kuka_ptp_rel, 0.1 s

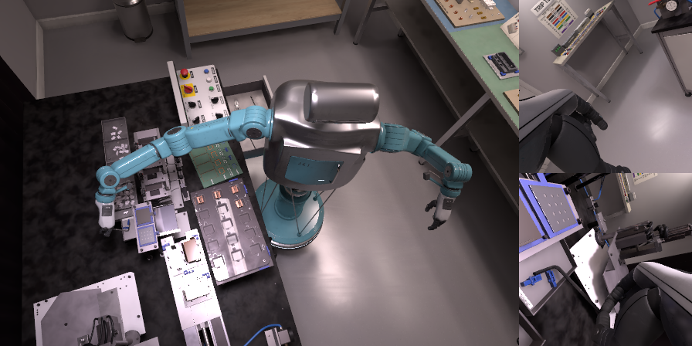R joints 15 65 21 49 86 -56 -85, 428 -764 351, 25 -42 -87, 93 36 9, 0, tips 18 39 106, 19 52 108, 7 45 63. L joints -28 36 67 139 71 -92 -2, 265 465 412, 0 0 -100, -100 -1 0, 39, tips 15 -10 124, 15 -84 125, 6 -44 74. Torso joints 309. Base. Camera 763 -221 1634, -45 1 -89, -9 99 6

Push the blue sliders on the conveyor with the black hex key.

R: PTP_REL {A1 -1.49, A2 0.67, A3 1.13, A4 1.50, A5 -0.20, A6 -0.28, A7 1.67}
L: GRIP(39.2)
